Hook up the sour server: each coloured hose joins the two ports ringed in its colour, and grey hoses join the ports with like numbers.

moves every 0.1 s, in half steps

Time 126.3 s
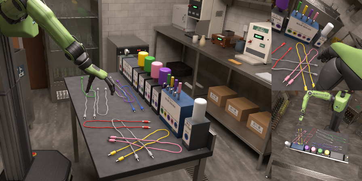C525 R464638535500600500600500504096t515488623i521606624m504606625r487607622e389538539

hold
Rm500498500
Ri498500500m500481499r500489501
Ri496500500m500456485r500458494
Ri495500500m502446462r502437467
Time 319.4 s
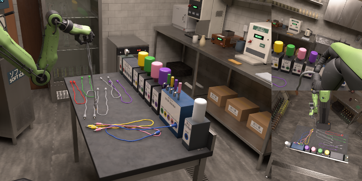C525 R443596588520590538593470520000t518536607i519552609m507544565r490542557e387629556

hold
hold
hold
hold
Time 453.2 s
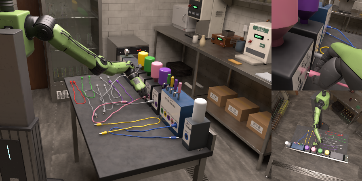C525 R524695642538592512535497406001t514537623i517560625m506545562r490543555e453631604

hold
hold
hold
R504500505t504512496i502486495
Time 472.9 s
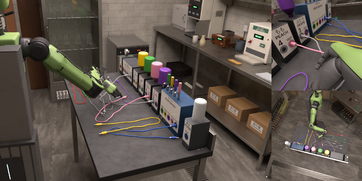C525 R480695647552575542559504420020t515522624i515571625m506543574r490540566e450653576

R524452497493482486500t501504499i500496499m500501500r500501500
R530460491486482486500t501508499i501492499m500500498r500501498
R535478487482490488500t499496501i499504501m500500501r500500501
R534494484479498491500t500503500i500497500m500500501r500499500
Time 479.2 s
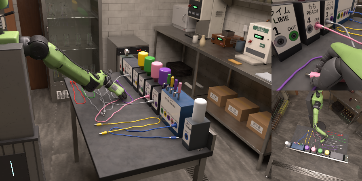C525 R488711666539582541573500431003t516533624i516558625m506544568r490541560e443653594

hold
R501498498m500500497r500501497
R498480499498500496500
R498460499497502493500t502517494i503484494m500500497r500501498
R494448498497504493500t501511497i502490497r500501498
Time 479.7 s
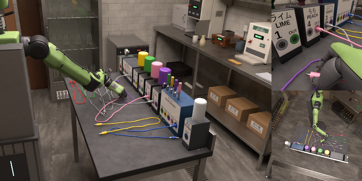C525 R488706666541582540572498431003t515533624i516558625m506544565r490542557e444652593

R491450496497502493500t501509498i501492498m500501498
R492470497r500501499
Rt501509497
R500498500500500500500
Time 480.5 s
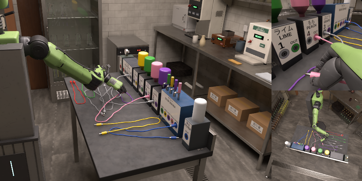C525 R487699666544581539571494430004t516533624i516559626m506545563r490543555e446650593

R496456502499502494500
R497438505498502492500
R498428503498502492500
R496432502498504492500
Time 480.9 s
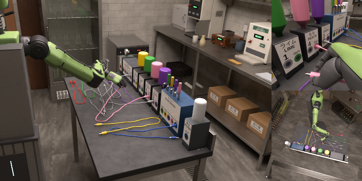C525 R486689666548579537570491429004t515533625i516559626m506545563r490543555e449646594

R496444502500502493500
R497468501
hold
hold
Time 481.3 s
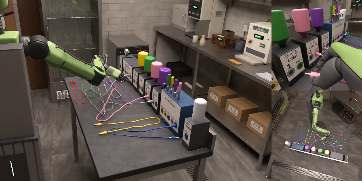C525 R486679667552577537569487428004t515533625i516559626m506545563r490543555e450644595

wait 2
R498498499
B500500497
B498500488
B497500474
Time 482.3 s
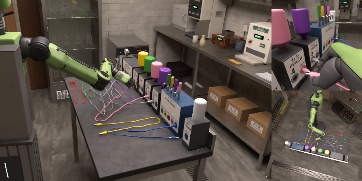C525 R503679645557577528558487419004t516533625i516559626m506545563r490543555e459644576

R498500499 B491501426
B491501424
Rt502510497 B491501425
B492501429
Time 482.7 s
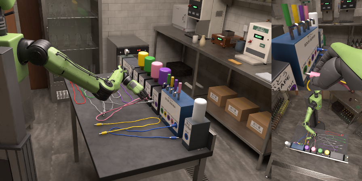C525 R527679600562577514536487408004t516533625i516559626m506545563r490543555e467644548

B492501435
B493500445
B494500455
R499498502 B496500467
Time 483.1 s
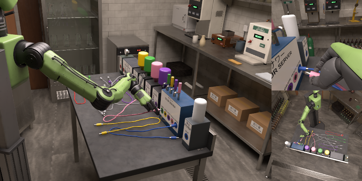C525 R536679566564577503520487403004t518533625i516559626m506545563r490543555e468644525

R498498503 B498500481
hold
Rt499510497
hold
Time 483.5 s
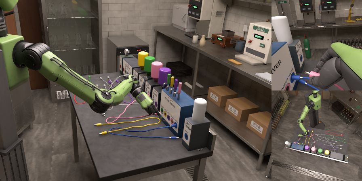C525 R537679560564577501516487402004t517533625i516559626m506545563r490543555e467644520

R500498500
hold
hold
R499500502
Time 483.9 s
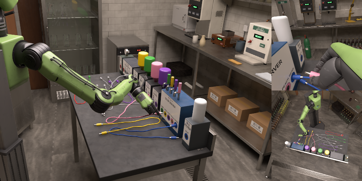C525 R537679560564577501517487402004t517533625i516559626m506545563r490543555e468644521

hold
hold
hold
hold
R514502490494494501500t499510497
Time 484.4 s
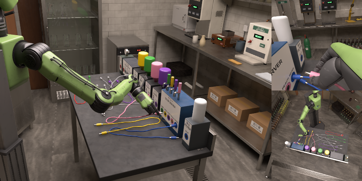C525 R537679560563577501517487402004t517533625i516559626m506545563r490543555e468644521

R529508481489488502500i501489496
R541522482488482507500
R546536492492478509500
R537548510501480510500t499512496i502489496
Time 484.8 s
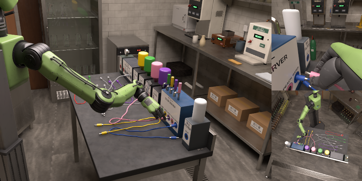C525 R546685557559581504531482407004t517533625i516559626m506545563r490543555e468642519

R523554527508482510500t499514495i502487495
R510546533511486509500t500516494i503485494
R503534528510490507500t500518494i503482494
R501518517t500516495i503485495
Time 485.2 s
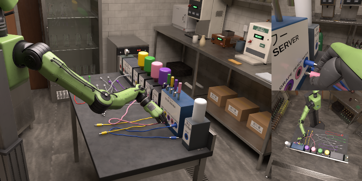C525 R548695563553583514540490409003t516533624i516559626m506545563r490543555e466646523

Rt499510497i501490497
hold
hold
hold
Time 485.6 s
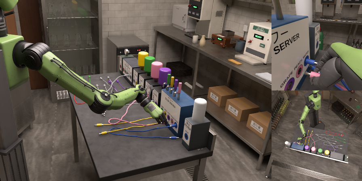C525 R548695564553583515540490409004t516533624i516559626m506545563r490543555e466646523

R509500504502500501500
R518500505504500501500
R517500507504500501500
R513500506
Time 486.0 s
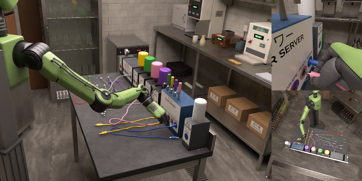C525 R551695565553583517540493409004t516533624i516559626m506545563r490543555e466646526

R511500505502500501500
R512500503502500501500
hold
hold
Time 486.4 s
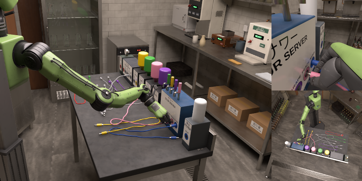C525 R553695565552584518540494409004t515533624i516559626m506545563r490543555e467646528

hold
R503500502502500501500t501512496i502488496
R507500504t501513496i502487496
R506500506503500499500t501515495i502485495
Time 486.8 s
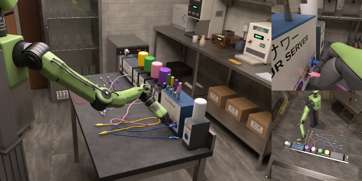C525 R554695566552584518540495409004t515533624i516559626m506545563r490543555e467646529

R507500507503500499500t502517494i503482493
R508500506t503520493i504479492
R510500507502498501500t503522492i504476490
R510500507t504525490i505474488
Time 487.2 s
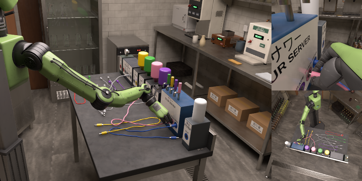C525 R555695566551584519540496409002t514535624i519559626m506545563r490543555e467645530

R509498508503500499500t504527489i503471486
R507500507503500499500
Rt507527489
hold
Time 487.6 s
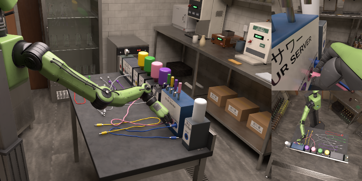C525 R555695567551584520540497408002t513535624i516559626m506545563r490543555e467645531

hold
hold
R502502504t505521492i504478491
R501502503t502507498i501492498
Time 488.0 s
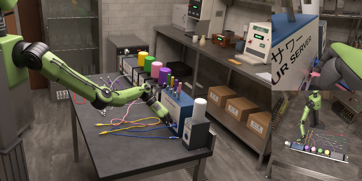C525 R555695567551583520540497408003t513534624i516559626m506545563r490543555e467645531

R499500502t500499500i500501500
R496500499498498499500t500498500i500502500
R481502492491490496500t500496500i500502499
R467500488484482494500t500496500i500503499
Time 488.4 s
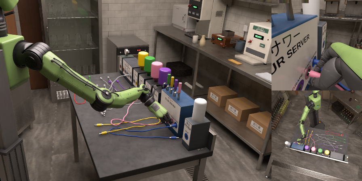C525 R553695566552583519545492411008t513531624i515563626m506545563r490543555e467646527

R467500485483478496500t500496500i499505499m500498503r500498505
R476502489487480498500t501497500i499503499m500497505r500499505
R488504497494488498500i500501500m500500506r500499505
R497502501498496499500t501499500m500500504r500499505
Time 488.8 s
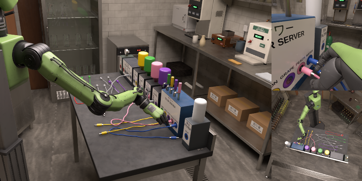C525 R548696564552584518555484418012t514528624i515567625m506543568r490541561e466645518

Rr500499505
Rm500500502r500499504
Rt501503500i500496500m500501505
Rt501504500i500495500
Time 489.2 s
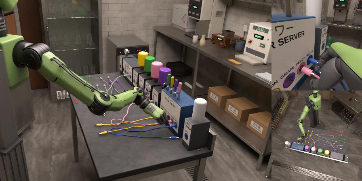C525 R548696564552584518555484418010t515529624i515565626m507543573r490540566e466645518

Ri500495500
Rt500503501i500495500
Rt500503500i501495500
Rt500504500i501494500
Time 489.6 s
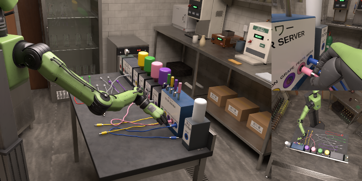C525 R548696564552584518555484418003t515533624i516558626m506544574r490540566e466645518

Rt500505500i501494500
hold
Rt500505500i500500499
Rt500506500
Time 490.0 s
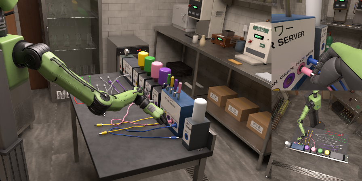C525 R548695564552584518554484418000t515536625i516557626m506544574r490540566e466645518

Rt500507499
Rt500503499i500497499
Rt502514495i502485495m500500498r500500499
Rt503524490i504475490m500500497r500500497
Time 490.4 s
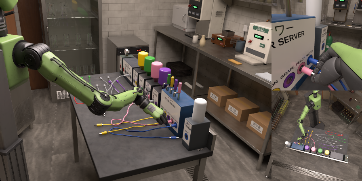C525 R548696564552584518555484418000t514538625i516558626m506544574r490540566e466645518

Rt503520492i504479492m500500497
Rm500500497r500500497
Rt501523490i501477490m500500497r500500497
R508498506t500527488i499474488m500500497
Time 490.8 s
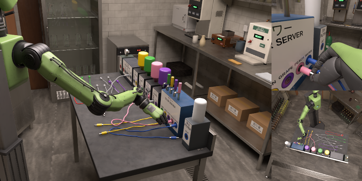C525 R548695563552584518554484417000t516539625i518557626m507544569r490540561e466645518

R510500507t501529486i501471485m500500497r500500497
R510498507502500501500t505532484i506469483m500500497
R515496510i506469484m500500497r500501497
R520496513503498502500m500500497
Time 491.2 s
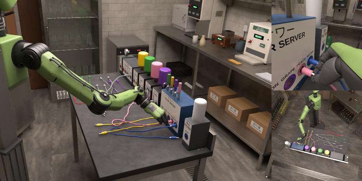C525 R549695564551584518554485417000t514539625i516556626m507544565r490541558e466646520

R525498517m500500497
R526498512m500501498r500501499
R522494510
R524496511504498498500r500501499
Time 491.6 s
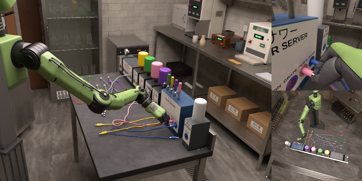C525 R550695564550585518554486417000t514538625i516556626m507545563r490542557e466646522

Rr500501499
hold
hold
R516498508t505529486i506473486r500500501
R509502504499496497500t503513494i503488494m500500503r500499504
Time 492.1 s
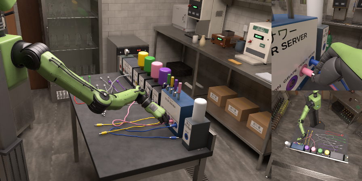C525 R550695564550584518554486417000t514538624i516556626m507545563r490543556e466646522

R503502502t502493499i500506499m500497507r500499505
R496500499499498497500t501486500i499513500m500497508r500497507
R492498497499498497500t501485501i498514501m500499507r500498507
R486494496497500498500t500491501
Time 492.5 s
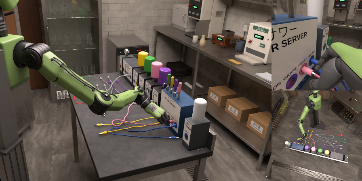C525 R549695565551584518555484418016t515525624i515569626m507543572r490540565e466645519

R483478493495502497500i500503500
R478462493493504493500i500499500m499501501
R469454492491506492500t500501500
R458450494490506493500
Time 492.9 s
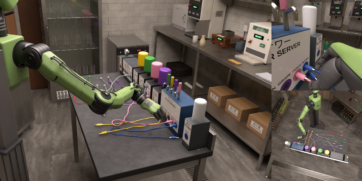C525 R544687562556582511551477417018t515524625i515570626m506544574r490540566e468642515

R454456493490506493500
R458466491492504494500
R476480493
hold
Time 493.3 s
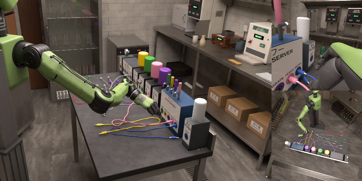C525 R536680561559580506548471417017t515524625i515570626m506544574r490540566e469639511

hold
hold
hold
Rt500496501i500505501
Rt499485502i499516502
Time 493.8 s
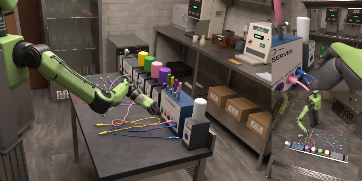C525 R537680561559581506548471417019t515524625i515571626m506544574r490540566e469639511

Rt500473501i500528500
Rt500470498i500528497
Rt501479496i501518496
hold
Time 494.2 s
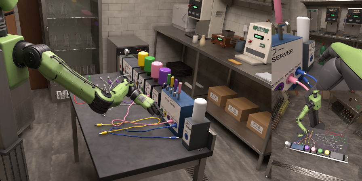C525 R537680561559581506548471417066t515492624i515602625m506544574r490540566e469639511

hold
hold
Rt500499500
hold
Rt500512502i500495502
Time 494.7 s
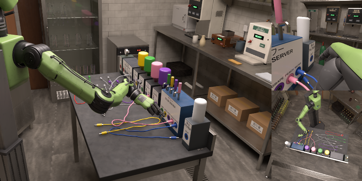C525 R537680561559581506548471417072t515487623i515606624m506544574r490540566e469639511

Rt500515501i500489502
Rt500513500i500489501
Rt500508496i500488496
Rt500509490i500490491
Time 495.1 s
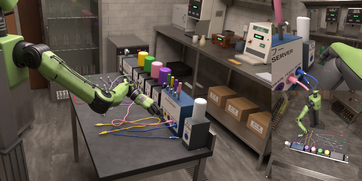C525 R537680561559581506548471417048t515504623i515591625m506544574r490540566e469639511

Rt500511484i500487483
Rt501509486i501489486
Rt501511492i501490492
Rt501511497i501490498
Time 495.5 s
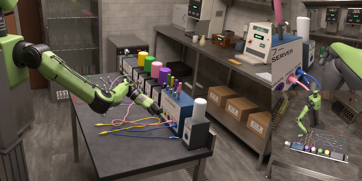C525 R537680561559581506548471417027t517517607i516575608m506544574r490540566e469639511

Rt501512499i501488500
Ri501495500
Ri501495500
Rt500503500
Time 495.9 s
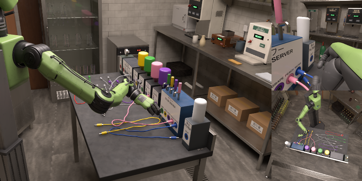C525 R537680561559581506548471417011t517529606i518566608m506544574r490540566e469639511

Rt500499500i500497500
Rt500501500
Rt500500499i500497499
Rt500499500i500499500
Rt500501500
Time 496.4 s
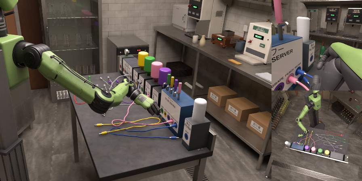C525 R537680561559581506548471417008t517531606i518563608m506544574r490540566e469639511

Rt500501500i500501500
Rt500501500
hold
R500498500
R500488500e500488500
R500470500e500472500
R498456499e500458500
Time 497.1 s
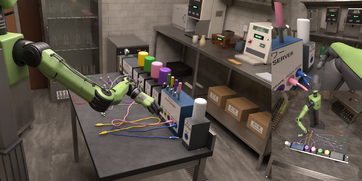C525 R537677561559581506548472417008t517531606i518563608m506544574r490540566e469636512

R497448498e503454499
R498444499e503452499
R500446500e502454501
R500452500502500501500e500456500
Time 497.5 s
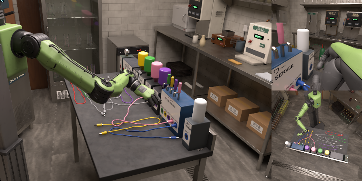C525 R537666561559580506548471417008t517531606i518563608m506544574r490540566e469626512

R499464497e498460499
R499478497e497472498
Re498490499
hold
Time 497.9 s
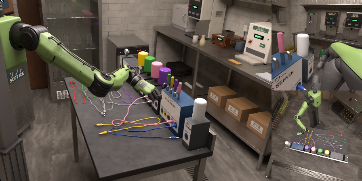C525 R537660561559581506548472417008t517531606i518563608m506544574r490540566e468619511

hold
hold
hold
B499500505
